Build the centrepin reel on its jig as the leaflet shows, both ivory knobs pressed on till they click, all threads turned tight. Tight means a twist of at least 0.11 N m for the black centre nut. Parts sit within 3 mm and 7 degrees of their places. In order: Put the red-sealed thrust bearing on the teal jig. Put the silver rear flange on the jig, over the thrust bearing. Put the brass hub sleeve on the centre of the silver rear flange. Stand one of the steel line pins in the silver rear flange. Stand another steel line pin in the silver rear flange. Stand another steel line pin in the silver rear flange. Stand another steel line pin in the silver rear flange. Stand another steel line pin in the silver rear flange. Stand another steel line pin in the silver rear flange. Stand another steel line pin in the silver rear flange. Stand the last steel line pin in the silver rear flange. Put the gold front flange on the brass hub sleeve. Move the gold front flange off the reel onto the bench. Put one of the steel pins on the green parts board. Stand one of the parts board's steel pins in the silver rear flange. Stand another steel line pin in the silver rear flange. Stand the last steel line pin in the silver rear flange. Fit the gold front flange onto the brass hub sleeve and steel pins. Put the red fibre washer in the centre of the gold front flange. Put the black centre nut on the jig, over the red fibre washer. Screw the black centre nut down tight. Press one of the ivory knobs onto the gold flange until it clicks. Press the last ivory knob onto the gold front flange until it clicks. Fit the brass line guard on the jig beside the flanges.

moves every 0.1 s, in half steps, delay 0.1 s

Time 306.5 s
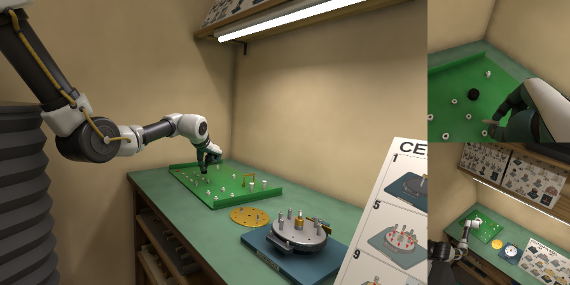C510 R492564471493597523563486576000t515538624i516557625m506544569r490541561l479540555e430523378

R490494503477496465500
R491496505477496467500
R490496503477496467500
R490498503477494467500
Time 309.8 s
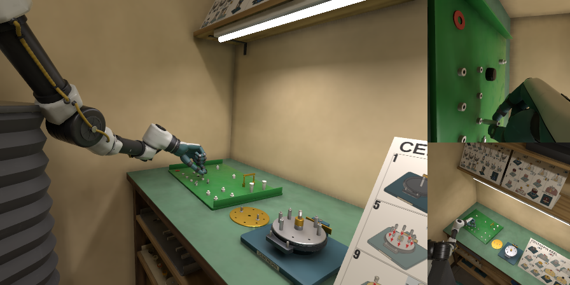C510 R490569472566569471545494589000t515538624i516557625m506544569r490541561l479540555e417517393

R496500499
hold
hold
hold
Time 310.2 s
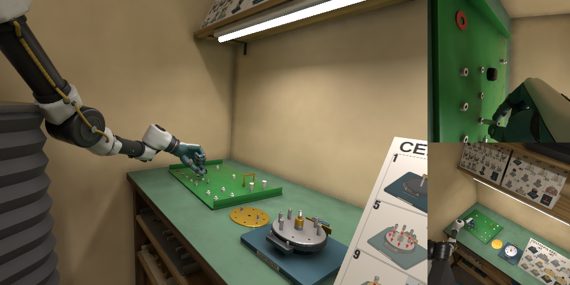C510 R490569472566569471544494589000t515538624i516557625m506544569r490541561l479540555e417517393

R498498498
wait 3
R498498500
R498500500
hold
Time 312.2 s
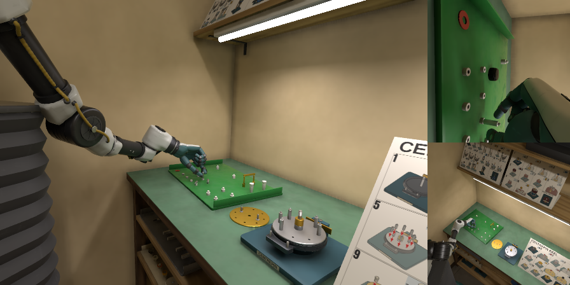C510 R490570472566569471544494589008t515530624i515563625m507544573r490540566l478540559e417517393

Rl500499501
Rm500500501
hold
R498490498
R498480498
R498468500
R498460500
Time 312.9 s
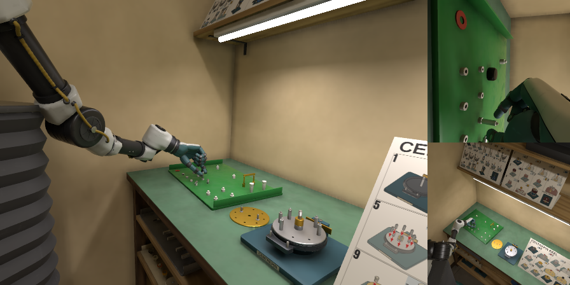C510 R490568472566569471544494589008t515530624i515563625m507544574r490540566l478539559e417517392

R496464499
R496472499
R496484499
R498490500
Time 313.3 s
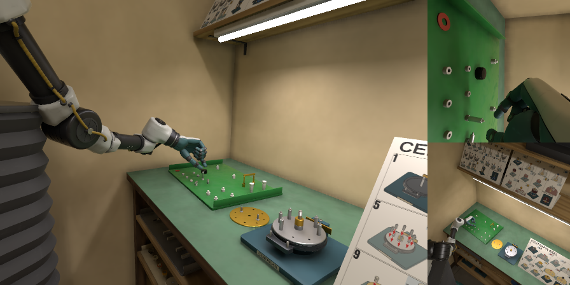C510 R490562472566569471544494589008t515530624i515563625m507544574r490540566l478539559e415518392

hold
hold
R498494498502500502500
R500494498503500508500
R502492498506500515500
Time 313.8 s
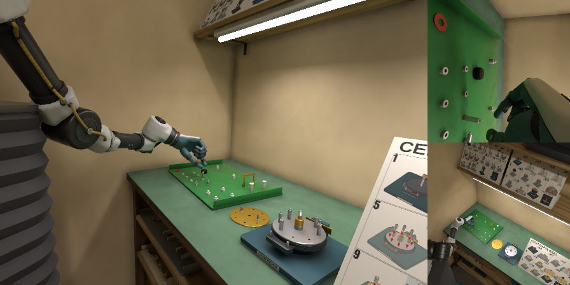C510 R490562472566570472544494589008t515530624i515563625m507544574r490540566l478539559e415518392

R502488498507500521500
R502486498510498529500
R502486498513498533500
R504486497515498534500
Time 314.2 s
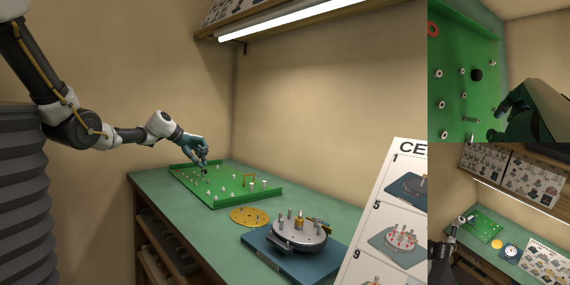C510 R490561471554581477545496589008t515530624i515563625m507544574r490540566l478539559e417518391

R504486497513500534500
R504488497513500536500
R504490497513500534500
R504496497513498533500
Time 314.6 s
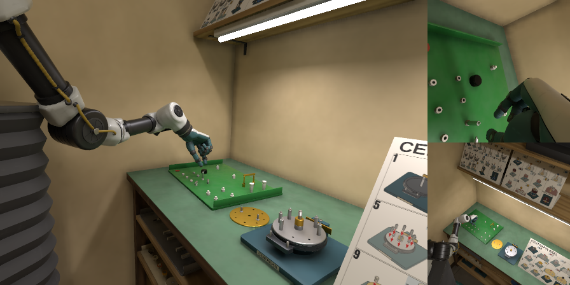C510 R490560471533593485545499589008t515530624i515563625m507544574r490540566l478539559e423518390

R502502498512498527500
R500510498508500517500
R500518498503500508500
R498514498
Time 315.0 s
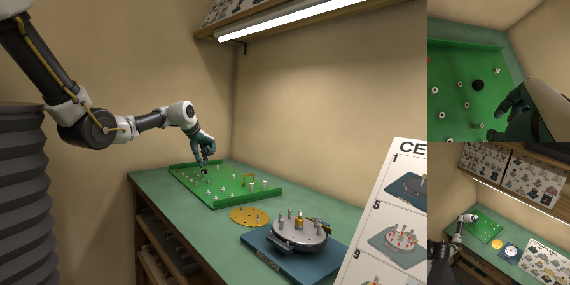C510 R491561471518598492544499590008t515530624i515563625m507544574r490540566l478539559e427518389

hold
hold
hold
R498502498
R498510498
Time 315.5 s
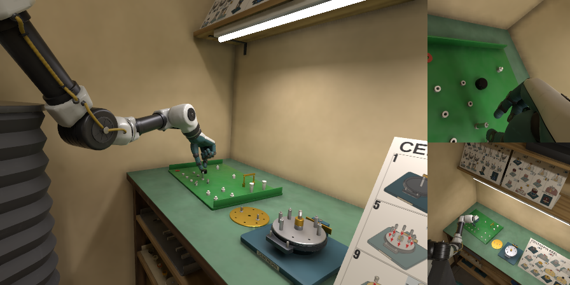C510 R491563471518598491544500590008t515530624i515563625m507544574r490540566l478539559e427518388

R498520498
R498526498
R498524498
R498516498
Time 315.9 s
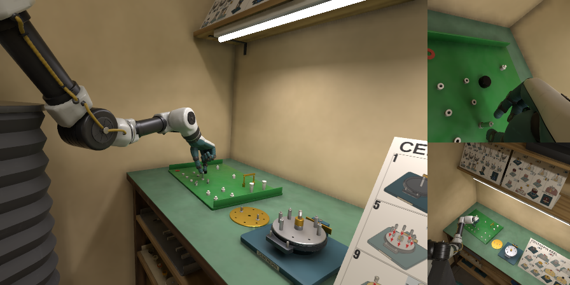C510 R491568471518598491544500590008t515530624i515563625m507544574r490540566l478539559e427518388

R498506500
hold
hold
Rt500505500i500496500
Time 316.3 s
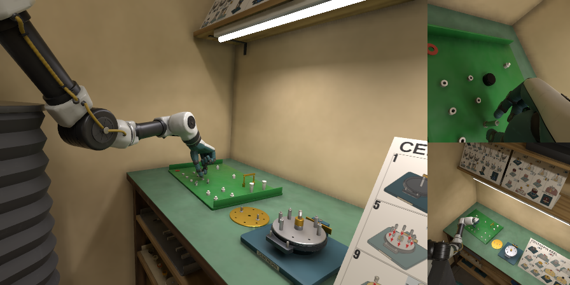C510 R491570471518598491544500590008t515530624i515563625m507544574r490540566l478539559e427518388

R498496498
Rt500505500i500496500
Rt500505500i500496500
Rt500504500i501496500
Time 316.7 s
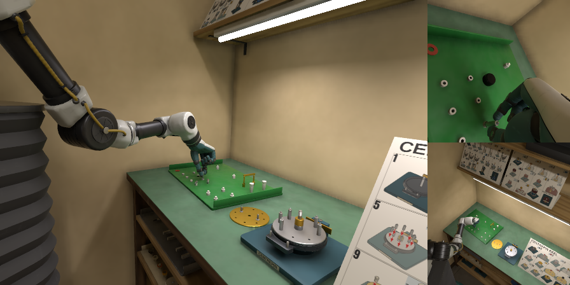C510 R491569471518598491544500590000t515536625i516559625m507544574r490540566l478539559e427518388

Rt500505500i501495500
Rt500503499i500497499
Rt501507497i501493497m500500498r500501498l501500498
Rm500500497r500500497
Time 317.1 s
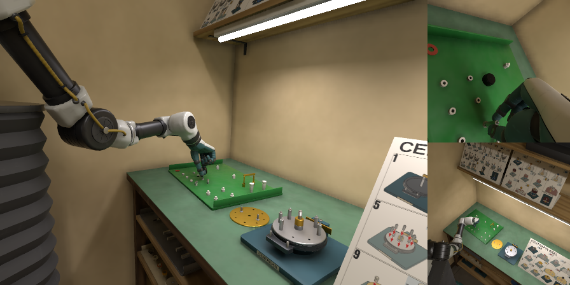C510 R491569471518598491544500590000t515538625i516557625m507544573r490540565l479539559e427518388

Rt501508498i501492498m500500497l501501497
Rm500500497r500500497
Rm500500497r500500497l500500498
Rm500500497r500500497l500500498
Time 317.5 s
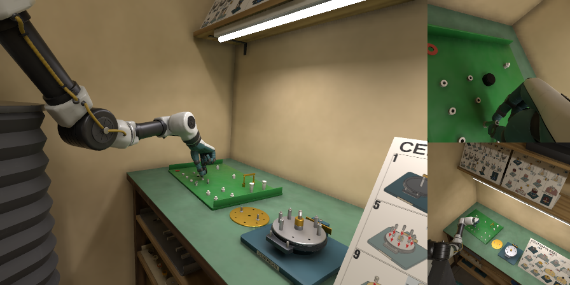C510 R491569471518598491544500590000t515538625i516557626m507544569r490540561l479540556e427518388

hold
Rt501508497m500500497r499501498l500501498
R498496500
R498486500
R499474496500502500500m500500499r500501499l500501499
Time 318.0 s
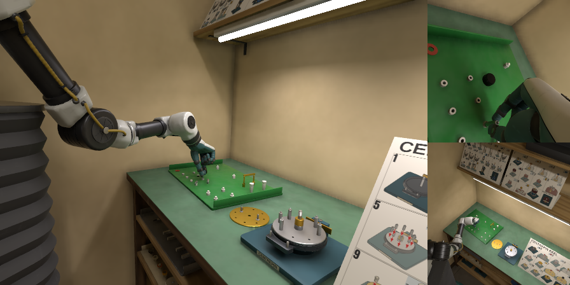C510 R491569471518598491544500590000t515538624i516557626m507544566r490541559l478541553e427518388

R508460475500510500500
R521458449502520502500
R535462420502528502500
R543470403502536502500
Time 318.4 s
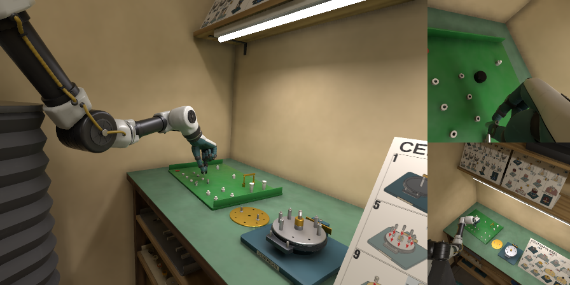C510 R494563465517598491552499586000t515538624i516557626m507544565r490542558l478542552e428521382

R546478396502538502500
R545482394503540504500
R546482396502540502500
R547482394500540502500
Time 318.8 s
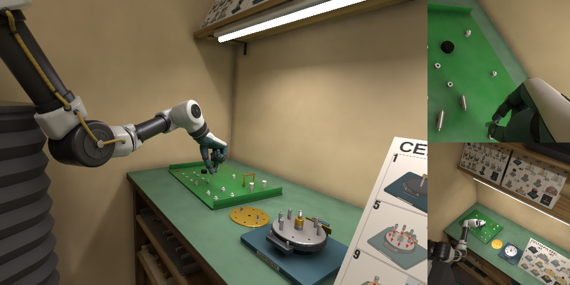C510 R503559445512599489572499570000t515538624i516557626m507544565r490542558l478542552e433525368

R546482396500540502500
R547482394500540502500
R546482396500540502500
R548482396498540500500
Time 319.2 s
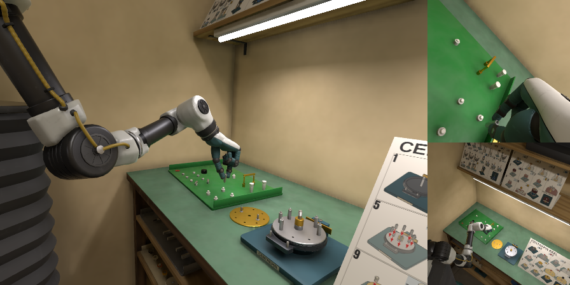C510 R512557425508599488588499548000t515538624i516557626m507544565r490542558l478542552e442525353

R546480396498540500500
R546480396498540500500
R546482396498540502500
R548482396496540501500
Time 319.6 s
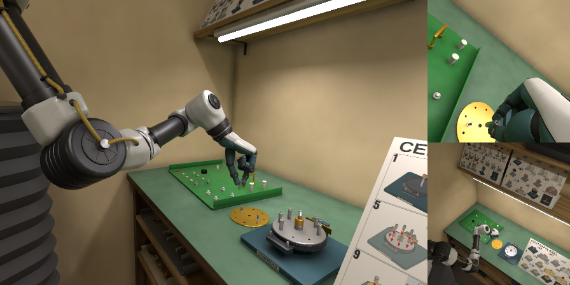C510 R521554404503599486597500523000t515538624i516557626m507544565r490542558l478542552e452520338

R547482394496540501500
R548482396496538501500
R548482396496538501500
R546484398496540501500
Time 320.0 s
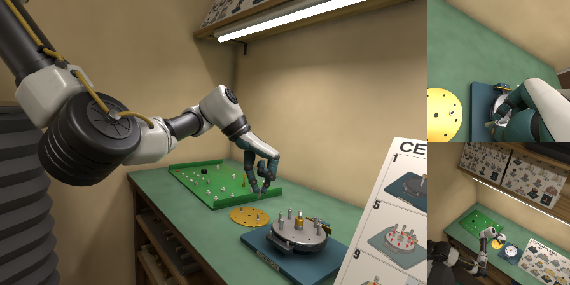C510 R531551384499599484600501496000t515538624i516557626m507544565r490542558l478542552e463508323

R543488405496538499500
R538498416496534499500
R527518435496524501500
R516534459496516501500
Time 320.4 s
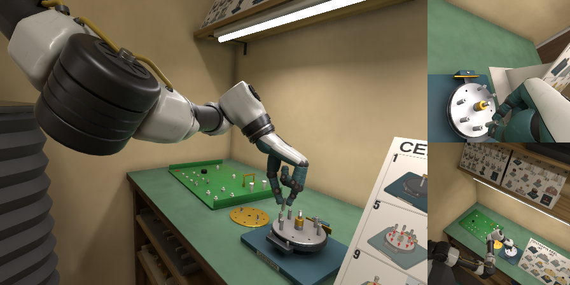C510 R539550366495598482596500472000t515538624i516557626m507544565r490542558l478542552e469497315

R507538481
R501528496
R498516500
R498508500
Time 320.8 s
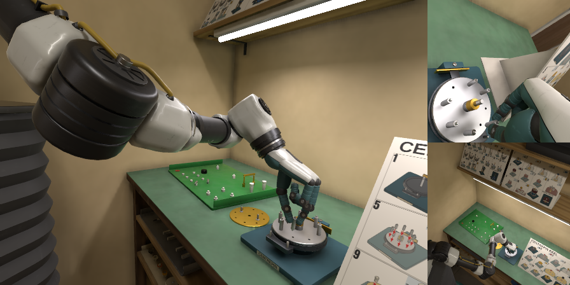C510 R541557361493598481595500468000t515538624i516557626m507544565r490542558l478542552e466501317

hold
hold
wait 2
R500498502
R502500502
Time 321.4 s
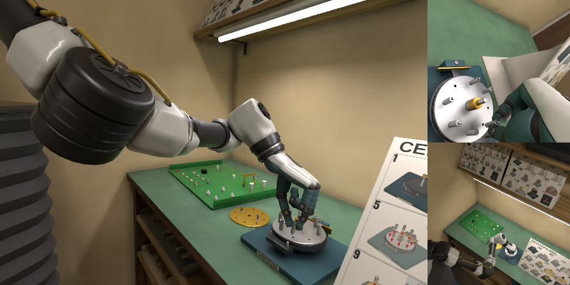C510 R541558361494598481595500468000t515538624i516557626m507544565r490542558l478542552e466502318

hold
R498502500
R498504500
R498508500
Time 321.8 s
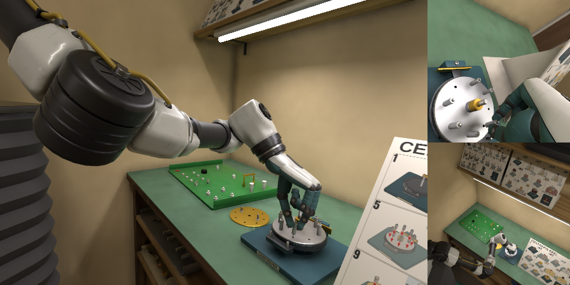C510 R541559361494598481595500468000t515538624i516557626m507544565r490542558l478542552e465503319

R498508500
R498508500
hold
R498496500t501507498i502491497r500501499
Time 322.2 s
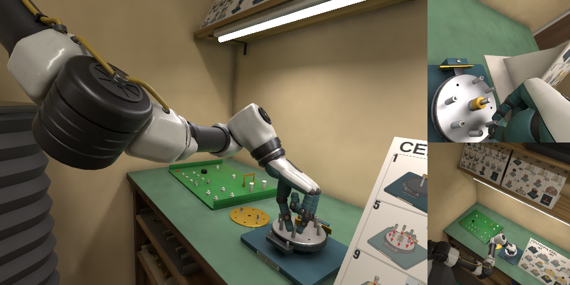C510 R541561361494598481595500468000t515539624i516557626m507544565r490542558l478542552e465504319

hold
hold
hold
hold
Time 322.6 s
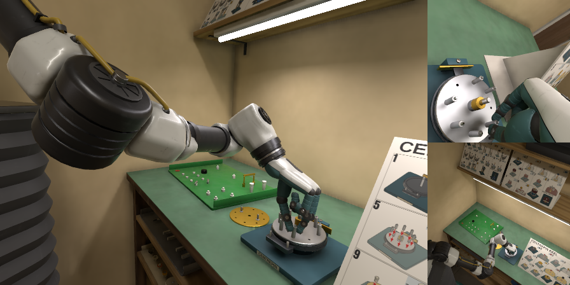C510 R541560361494598481595500468000t515538624i517556626m507544565r490542557l478542552e465504319

hold
R498498502t501506499i501494498
Rt500502499i500498499
Rt500499500i500501500
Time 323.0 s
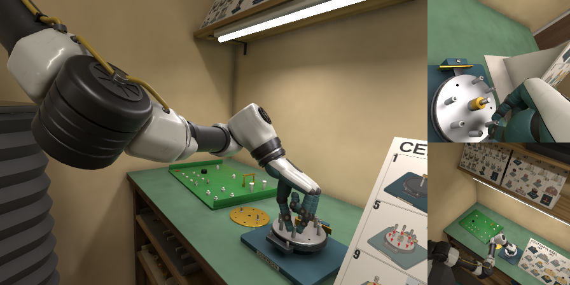C510 R541560361494598481595500468000t515538625i517556626m507544565r490542557l478542552e465504319

Rt500497500i500503500
Rt500495500i500505500
Rt500495500i499505500m500500502r500498503l500498502
Rt500497500i499503500m500500504r500497504l500499503
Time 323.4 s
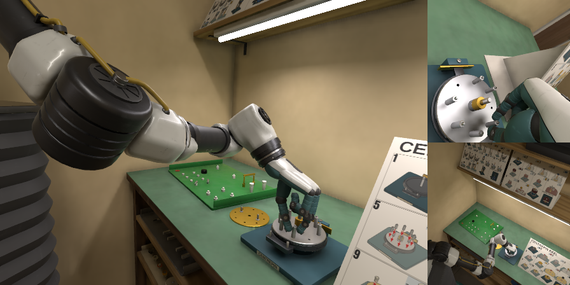C510 R541561361494598481595500468004t515534625i517561626m507544565r490542557l478542552e465504319

Rr500499507l501497504
Rr500500505l501498503
Ri499499500m500500502l501499503
Rr500500502
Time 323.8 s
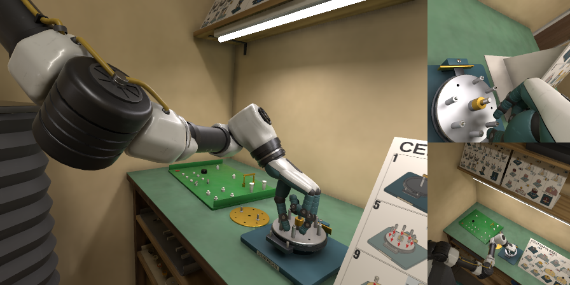C510 R541561361494598481595500468007t515532625i516562626m507544569r490540565l479538557e465504319

Rm499500502
Rm499500502l500500501
Rm500500502
R498490500m500500502
R496478503m500500502l500501501
R493466507502492500500m500500502
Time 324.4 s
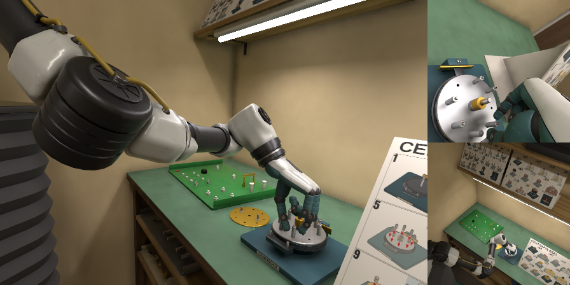C510 R541560361494598481595500468006t515532625i515562626m506544573r490540566l479538559e465503319

R486462518506482501500
R480466527510472503500t500499500i500502500
R475474536512464502500
R473484538514462502500t500499500
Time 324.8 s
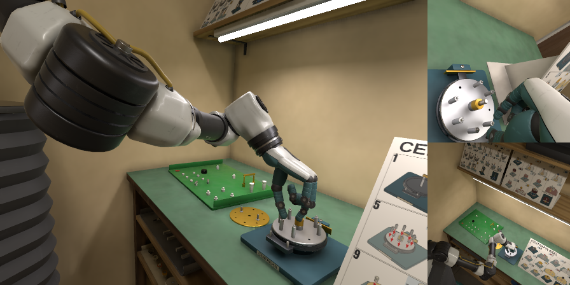C510 R539554365495599485598502481007t515531625i515563626m506544574r490540566l479539560e469492310

R473492540514460502500
R473496540514462502500
R473498540512460500500
R473500540512460500500
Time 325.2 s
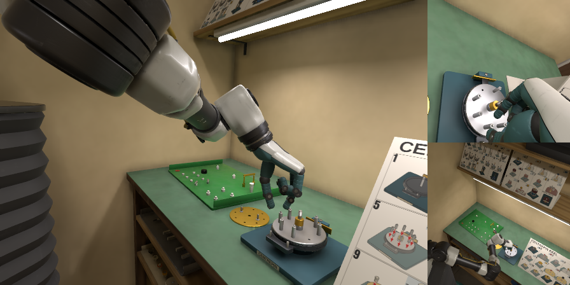C510 R534553373498600493600503507008t515531625i515563626m506544574r490540566l479539560e474478305

R473500540512460498500
R471502540514460498500e523436507
R471502540514460498500e515460504
R471502538512460496500e495502493
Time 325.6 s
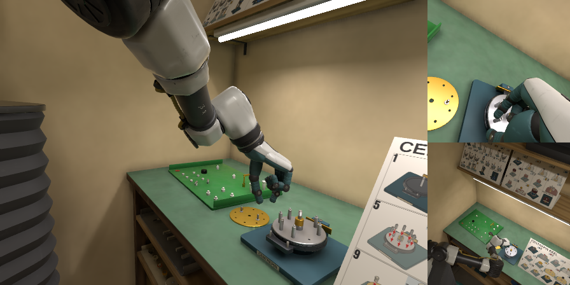C510 R529553381500600501594500534008t515531625i515563626m506544574r490540566l479539560e478467305

R473502538511460494500e477542483
R473502538513460494500
R475502538513460494500
R475502540511462492500
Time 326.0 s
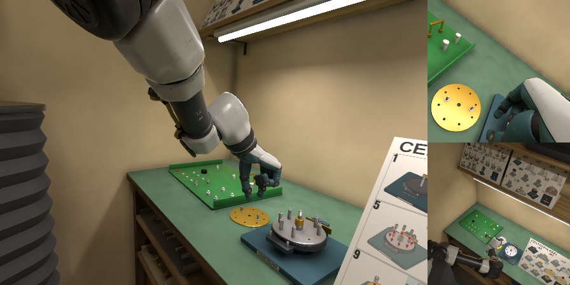C510 R524554389502600509581493558008t515531625i515563626m506544574r490540566l479539560e474474302

R473502540511462490500
R473502540511462490500
R473502538511460490500
R473504540510460488500
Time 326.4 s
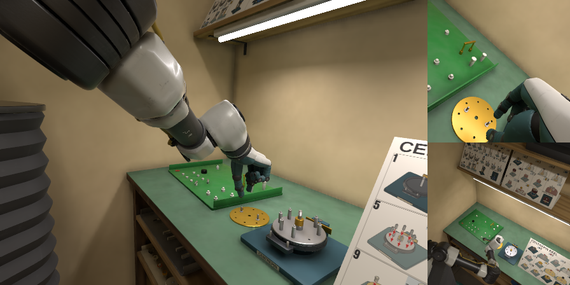C510 R520555396504599517563484576008t515531625i515563626m506544574r490540566l479539560e468485302

R473502540510460488500
R473502540510462486500
R473502538508462487500
R471504538508462487500
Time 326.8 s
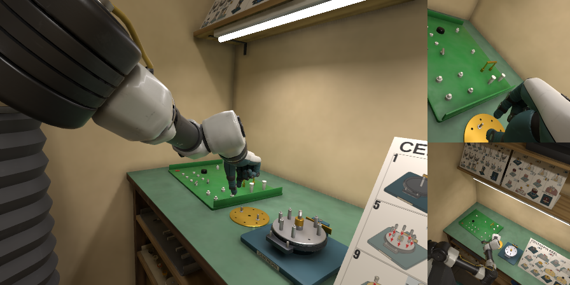C510 R515556404507597525540474588008t515531625i515563626m506544574r490540566l479539560e465493304

R473502538508462485500
R473502538508462485500
R473502538508462483500
R473502538508462483500
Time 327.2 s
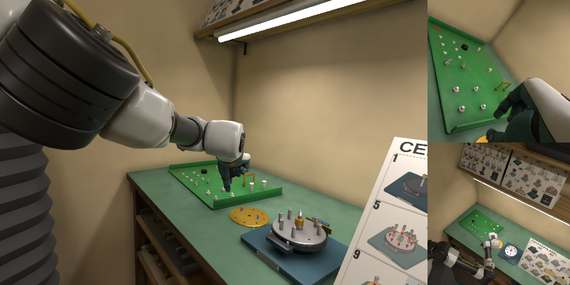C510 R510558412509594532514467593008t515531625i515563626m506544574r490540566l479539560e465497308

R473502538508462483500
R473502540507462481500
R471502540507462481500
R471502540507464481500
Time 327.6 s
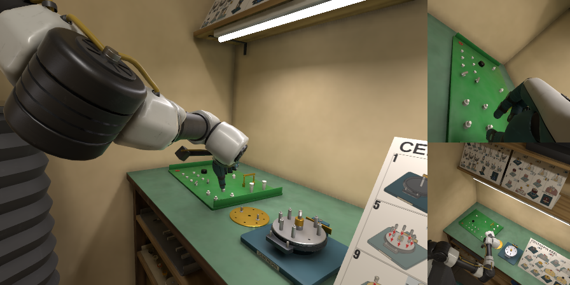C510 R506559420512591540486462591008t515531625i515563626m506544574r490540566l479539560e465501314

R471502538507464481500
R473502538507464479500
R475502538507464477500
R473502540505466477500
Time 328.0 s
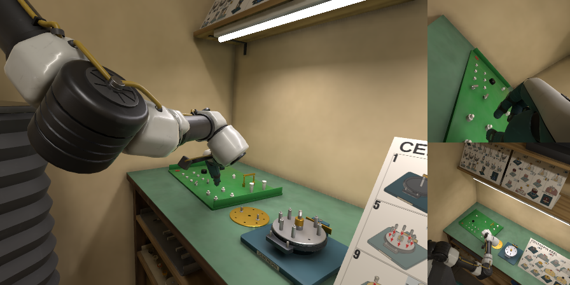C510 R501559427513587547460461583008t515531625i515563626m506544574r490540566l479539560e463507322

R473504540505466477500
R473504540505466475500
R473502538506468475500
R473502538505468475500
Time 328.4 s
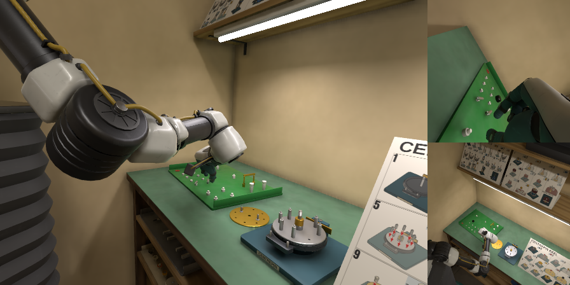C510 R496560435515583554436467570008t515531625i515563626m506544574r490540566l479539560e460513332

R473502538505468475500
R473504538504468473500
R473504538504468473500
R473506538504470473500
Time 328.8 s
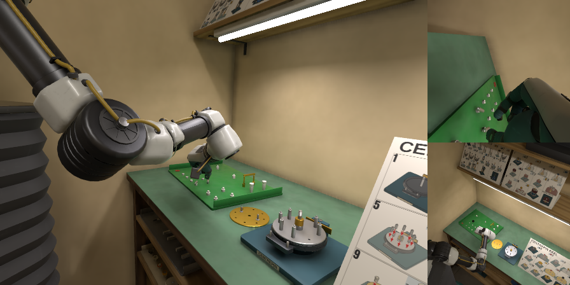C510 R491561443517578560418478553008t515531625i515563626m506544574r490540566l479539560e456517342

R473506538504470473500
R476506532505476477500
R486502518502486486500
R495498505
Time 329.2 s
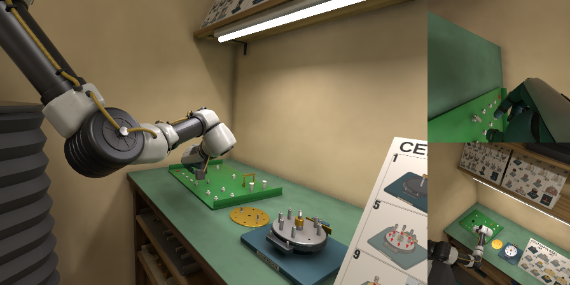C510 R487563450518573566407491536008t515531625i515563626m506544574r490540566l479539560e453519350

hold
hold
R490502512501492492500
R483510523502484484500
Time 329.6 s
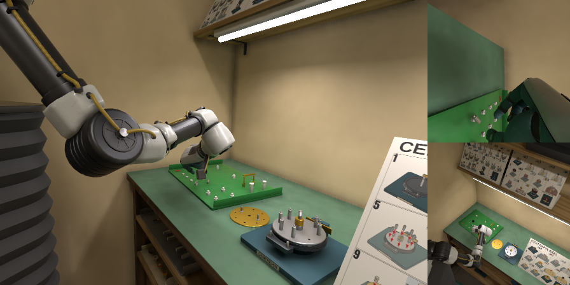C510 R487563450519573566407492535008t515531625i515563626m506544574r490540566l479539560e453519351

R483518523502486484500
R492520511
R496516503
R500508498
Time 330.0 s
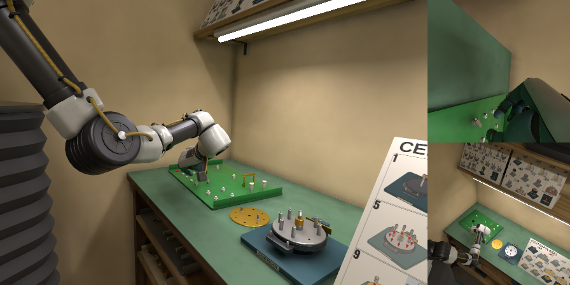C510 R484567454520571568404500528008t515531625i515563626m506544574r490540566l479539560e450520355

hold
hold
hold
R498498500500498500500
R500502502500494500500
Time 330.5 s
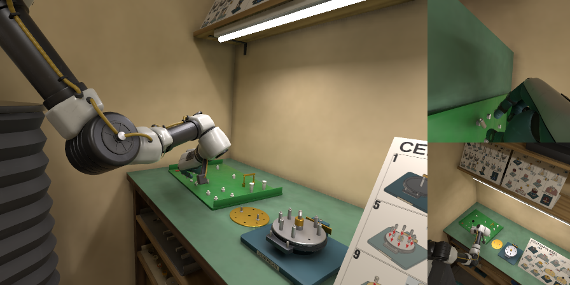C510 R484568454520571568404500528008t515531625i515563626m506544574r490540566l479539560e450520356

R502504502500490500500
R500506500500490500500
R498508500
R496510499
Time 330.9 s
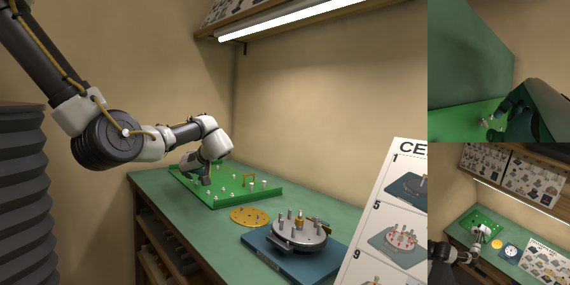C510 R485569454516571569403500523008t515531625i515563626m506544574r490540566l479539560e451519358

R496510499
R498508498
R498506500
R498506500
